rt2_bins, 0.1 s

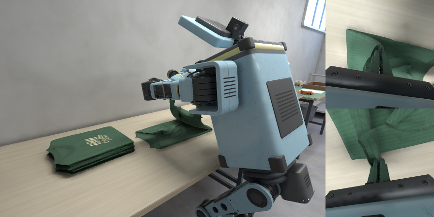R 557 -47 140, 1 -1 -100, 0 100 -1, 3. L 316 -48 139, -1 0 -100, 1 100 0, 4. Base. Camera -354 788 484, 74 -61 -29, -63 -77 2

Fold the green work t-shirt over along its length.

0 128 128 128 128 128 128 249 128 128 128 128 128 128 248 128 139 128
